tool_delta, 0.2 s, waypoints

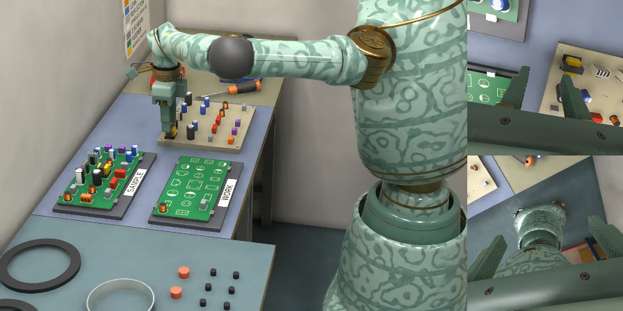R 173 653 2010, 0 100 0, 39 0 92, 110. L -149 890 1675, 0 100 0, 19 0 98, 41. Base. Camera 953, 0 51 86, 100 -1 0

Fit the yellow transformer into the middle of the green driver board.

R500500499 L510541518500501499500 B500500500
